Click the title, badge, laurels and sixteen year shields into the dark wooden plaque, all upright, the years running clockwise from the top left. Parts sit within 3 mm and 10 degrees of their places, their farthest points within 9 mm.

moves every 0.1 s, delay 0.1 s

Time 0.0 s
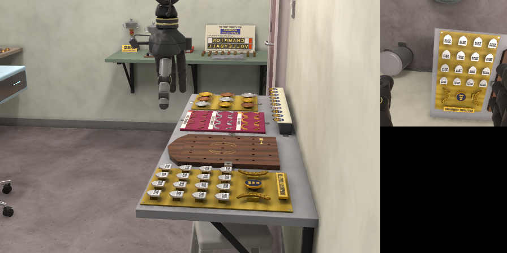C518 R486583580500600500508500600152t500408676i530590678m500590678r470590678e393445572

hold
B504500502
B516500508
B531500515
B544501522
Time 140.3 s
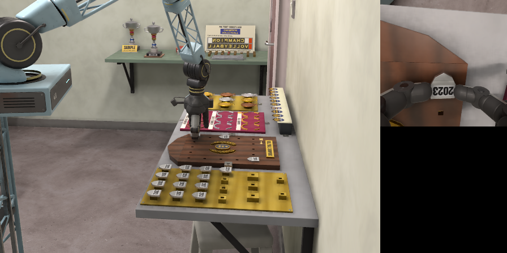C518 R506661718499600509511492599030t500471658i530603673m500524660r470606671e470496658

hold
Rt500498500m500502500
Rt500498500i500508495m500504500r500508495
Ri500515490m500503500r500512491
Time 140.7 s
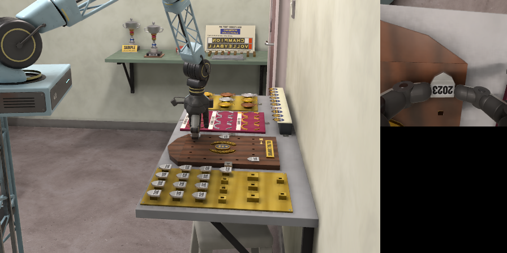C518 R506661718499600509511492599033t500470658i530604672m500526660r470608670e470496658

Ri500516489r500512491
Ri500513490r500511491
R499498499498500499500i500509493r500507494
R498496499t500503500i500506495m500498500r500505495
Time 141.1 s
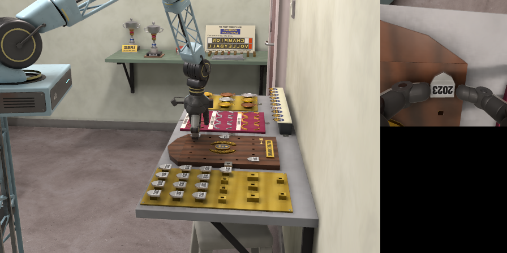C518 R506660717500600508511492599035t500469658i530621660m500528660r470622660e469495659

R498496500498500499500t500507500m500494500
Rt500510500m500491500
R500499500t500500499m500499500
Rt500499499i500501499m500500499r500499501
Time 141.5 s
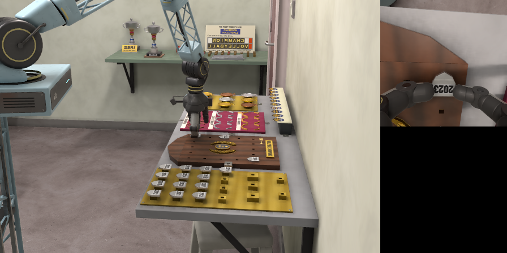C518 R505659717501600506511494599023t500476658i530622660m500522660r470624657e468494660

Rt500498500i500503497m500498500r500501500
R500501500t500503501m500495500
R500503500t500505500
R500504500t500505500m500496500
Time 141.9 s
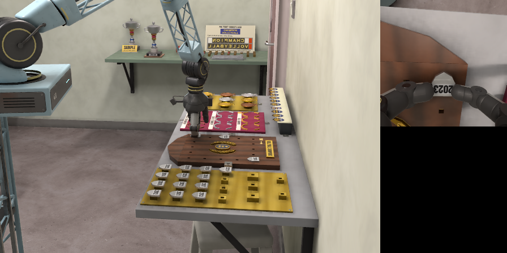C518 R505660717501600506511494599020t500476658i530621660m500519660r470625656e468495660

R500506500t500504500
R500509500t500503500
R500513500t500499500
R500516501i500503498m500499500r500498501
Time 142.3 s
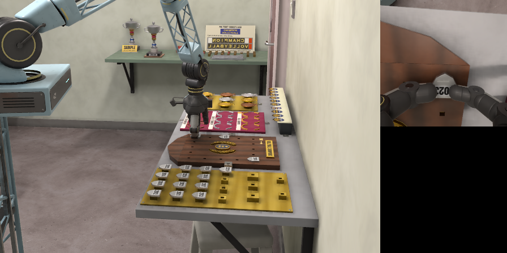C518 R505661717501600506512494599016t500479656i530621660m500518659r470625657e468496661

R500519501i500502498r500498502
R500520501i500501499r500497502
R500520500i500499501r500497502
hold
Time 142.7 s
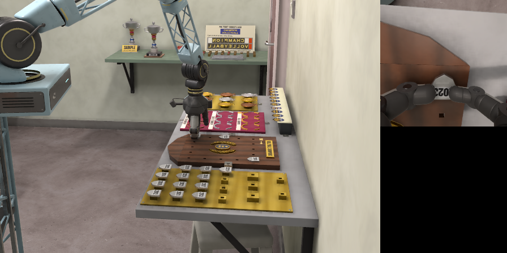C518 R505662717501600506512494599017t500477653i530623659m500517656r470621660e468497662

hold
R500516500t500499505m500500504
R500512500t500496505i500501499m500505504r500502499
R500505500t500494504i500503497m500510504r500504497
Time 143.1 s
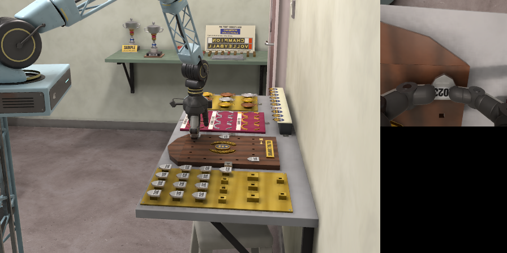C518 R505662717501600506512494599017t500477653i530621660m500517656r470621660e468496661

R500497499t500493504m500512504r500504497
R502490492t500491504m500514504
R505484482t500491505m500511503
R508485469t500496502m500503501
